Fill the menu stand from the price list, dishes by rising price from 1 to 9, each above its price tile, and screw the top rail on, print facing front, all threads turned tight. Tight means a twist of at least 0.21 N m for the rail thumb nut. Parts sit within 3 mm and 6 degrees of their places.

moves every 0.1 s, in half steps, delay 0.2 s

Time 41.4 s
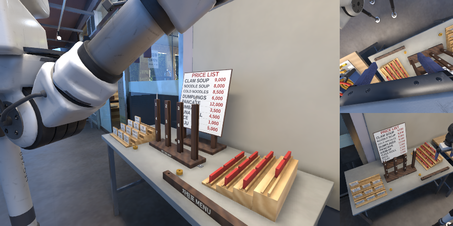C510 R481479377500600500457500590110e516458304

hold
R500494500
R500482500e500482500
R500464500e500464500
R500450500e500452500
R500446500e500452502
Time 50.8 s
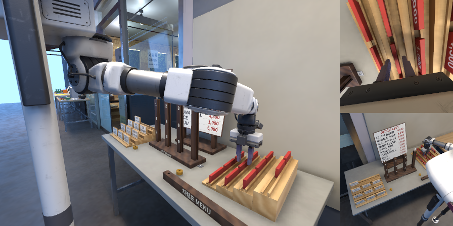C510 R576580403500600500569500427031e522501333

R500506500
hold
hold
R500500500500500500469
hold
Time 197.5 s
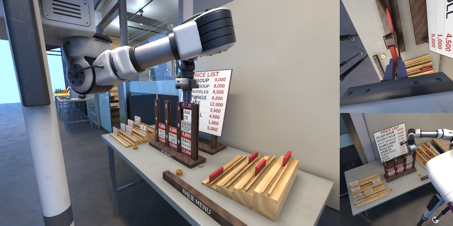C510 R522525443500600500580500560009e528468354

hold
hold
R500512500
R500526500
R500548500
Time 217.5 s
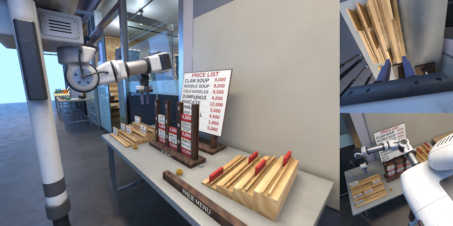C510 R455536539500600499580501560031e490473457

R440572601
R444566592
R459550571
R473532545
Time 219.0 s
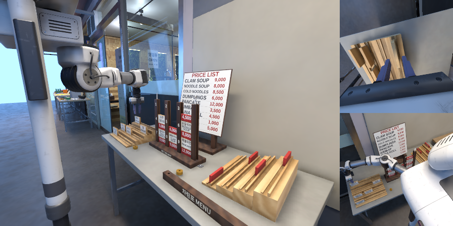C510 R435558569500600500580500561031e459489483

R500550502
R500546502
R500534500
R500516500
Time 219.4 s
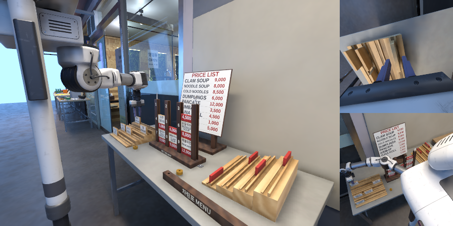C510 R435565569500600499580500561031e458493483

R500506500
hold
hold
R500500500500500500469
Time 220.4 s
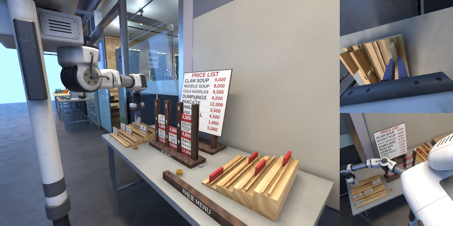C510 R435569570500600500580500561009e457495484

hold
R500484500
R502466499
R511432490
R523410479
R547406457
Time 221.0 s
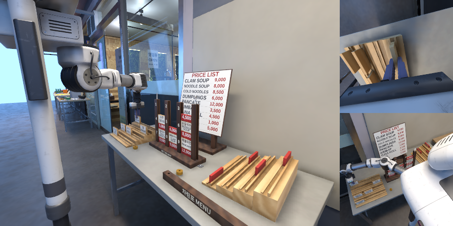C510 R435566570500600500580500561009e458493483

R572422437
R588436424
R593442419
R591444416
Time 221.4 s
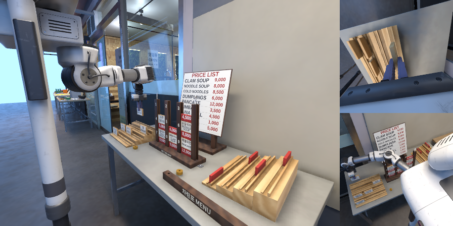C510 R444549562500600500580500561009e471483476

R592444415
R588444412
R584444411
R579444406
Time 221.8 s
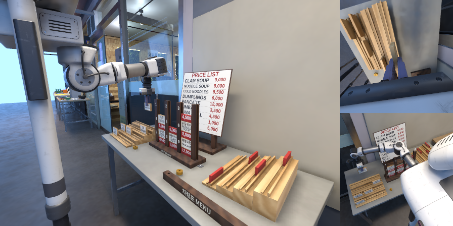C510 R462537546500600500580500561009e488475460

R576442403
R569444397
R565444396498500500500
R558444392e527476393
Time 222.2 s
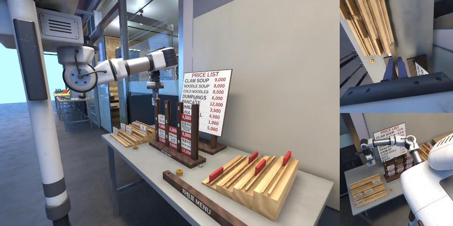C510 R479526528500600501580500561009e500468440

R554442391e521480392
R547444388
R543446385
R539446384
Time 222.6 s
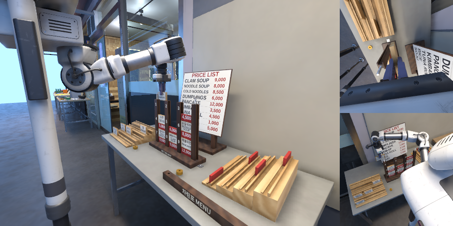C510 R491514507500600500580500561009e506463418

R540444382
R540444382
R538456388
R529502412
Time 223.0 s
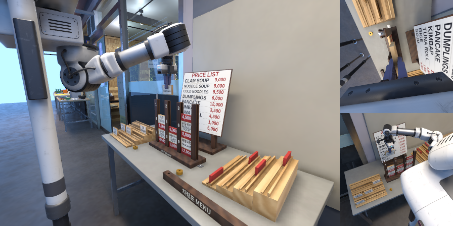C510 R500503483500600501580499561009e506459395

R519550443
R510566474
R506550493498502500500
R500526500
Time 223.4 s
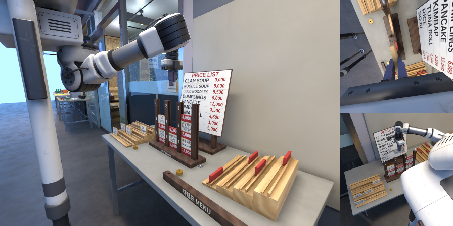C510 R506502465500600501580500561009e504461377

hold
hold
hold
hold
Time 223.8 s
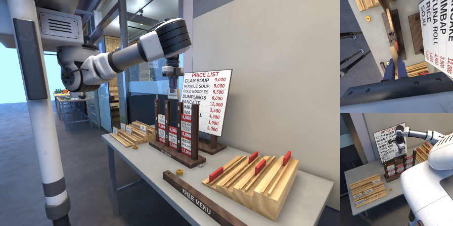C510 R506509464500600500580500560009e504464376

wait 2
R501502502495498497500
R501506502490498491500
R499512504488498491500
R498518501
R497518503
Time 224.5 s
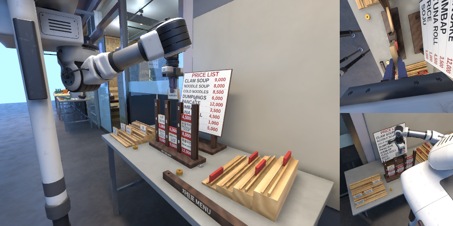C510 R506510465503600496580500561009e505463378

R497518503502500500500
R500526500509500506500
R503538495512500509500
R505560495510500509500
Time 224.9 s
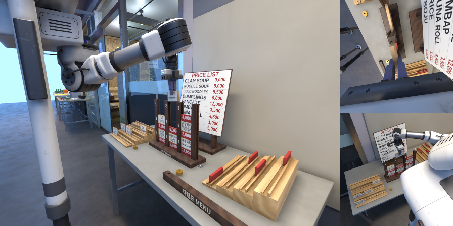C510 R506513465505600494579500561009e505463380

R502572499
R502554500
R500522500
R500502500
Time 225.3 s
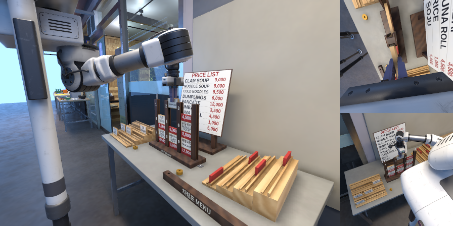C510 R506522465500600500579500561009e506471375

hold
hold
R502502500503500497509
R502506500506500491500
R504512501512500484500
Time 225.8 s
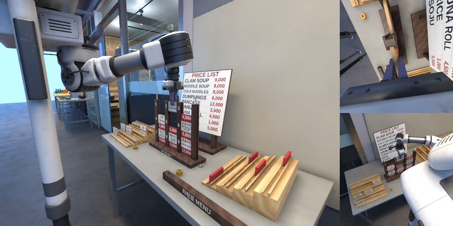C510 R506527465500600500579500561009e506472375

R506516501515500479500
R506520501518500475509
R505520503518500475509
R505520503518498475509
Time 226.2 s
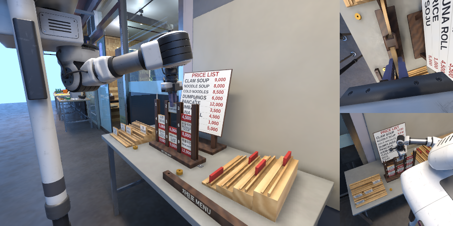C510 R506528465508599506579490560012e505473371

R505520503518498475509
R506526501518500475500
R506536501517500479509
R506558501511498486500
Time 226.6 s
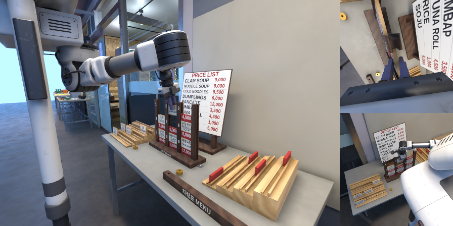C510 R506532465524595518576470558016e503475365

R506574501506500493509
R503570503
R503552503500500500509
R504528501
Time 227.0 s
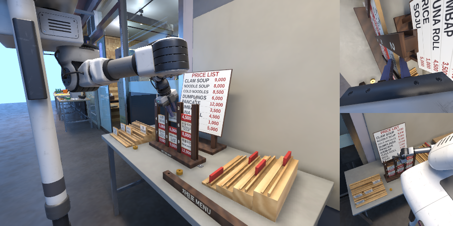C510 R507542465533591525572458555018e502481362

hold
hold
hold
R502502500500500498513
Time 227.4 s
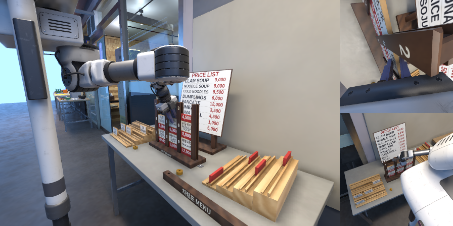C510 R507548465533591525572458555018e503484362

hold
R500500500500500500500
hold
hold
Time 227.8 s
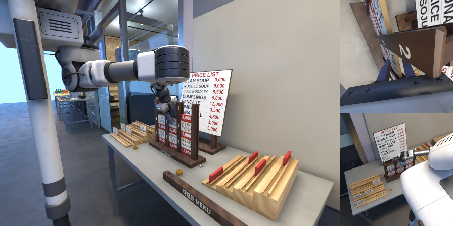C510 R507549465534591526572457555031e503485362

hold
R500484500
R500464502
R500428502e496470499
R500400500497500503500
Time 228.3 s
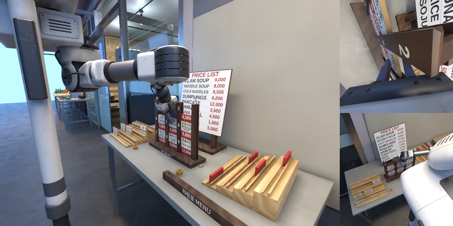C510 R507548465534591526572458555031e503484362

R500386500491500512500
R498390500482500523500
R496402501476500531500
R495414495475502535500
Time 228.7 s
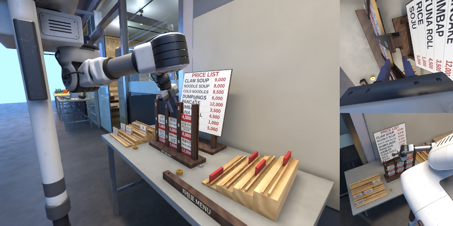C510 R507530465531592523573461556031e502475362

R499432469477514536500
R502452437480528532500
R510490404487544522500
R517524383493556511500
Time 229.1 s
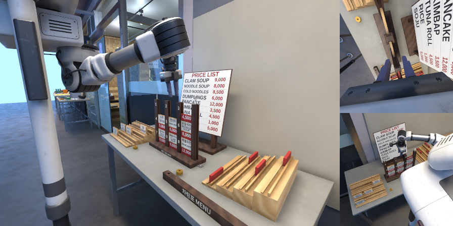C510 R507512463509599507581488558031e503465370

R524548372497562503500
R532552372500564500500
R541554378500564500500
R550554382500566500500
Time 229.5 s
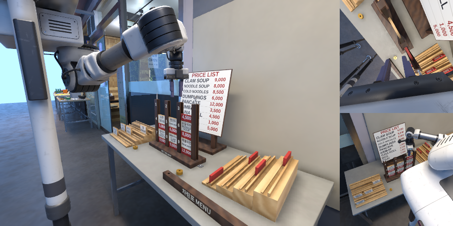C510 R510514441500600500596500526031e495466354

R563554389500566500500
R575554398500566500500
R587558409498566500500
R592566423499562498500
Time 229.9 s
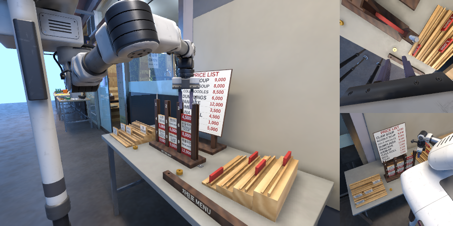C510 R520525418500600501598501481031e482471336

R584584437499554498500
R571602449500544498500e512558501
R554620463500532498500
R539628474500522498500
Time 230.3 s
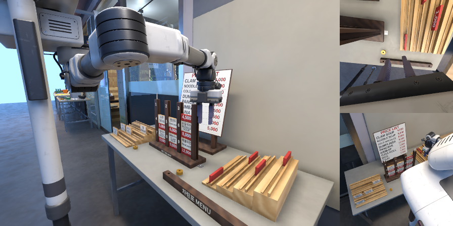C510 R537539402500600500581500442031e480477333

R524628487499512498500
R513618495498506500500
R506590499
R502558500
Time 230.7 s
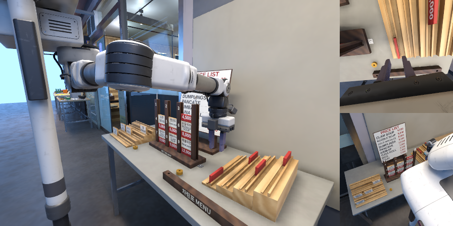C510 R545564396500600500569500428031e482490333

R500526500
hold
hold
hold
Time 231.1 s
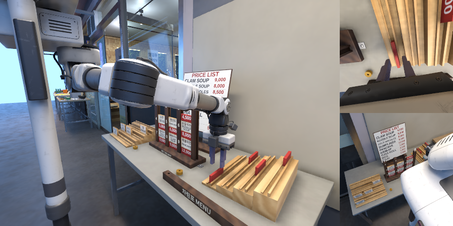C510 R546577396499600500569500427031e483497335

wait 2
R501510502
R501522502
R501538502
R500548500
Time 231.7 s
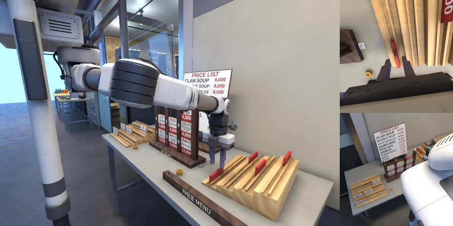C510 R546578396500600500569500427031e483497335

R500544500
R500532500500498498500
hold
R500506500
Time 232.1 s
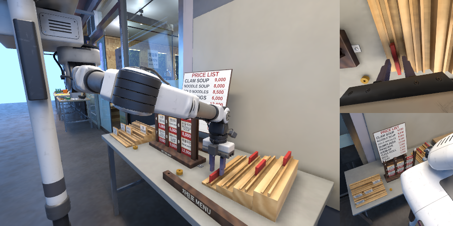C510 R546586396499600500569500427031e484501336

hold
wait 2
R500500500500500500469
hold
hold
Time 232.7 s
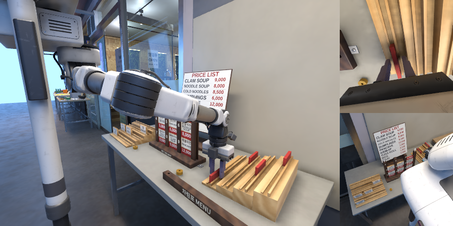C510 R546588396500600500569500428031e484502336

hold
hold
hold
hold
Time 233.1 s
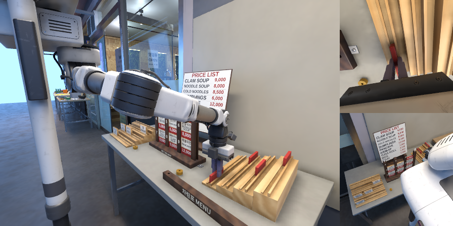C510 R546588396500600500569500428009e484502336

hold
R500484500
R500462500e497488495
R498428501
R493402504500498502500
R487378511500492502500
R477370517500486502500
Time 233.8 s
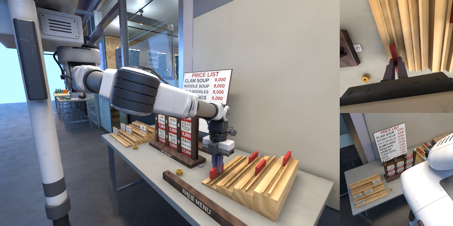C510 R546581396500600500569500428009e483499335

R463372526500478500500
R451380536500470500500
R436394547500460502500
R423406556500452502500e495458503
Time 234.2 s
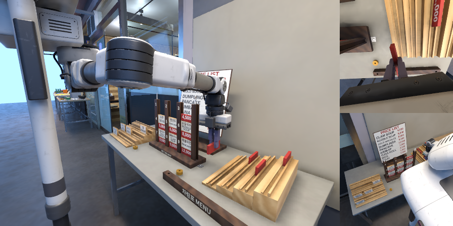C510 R542556399500600500576499434009e481485333

R418418569500446502500
R418422578500442502500
R426426590500440502500
R437426596501440502500
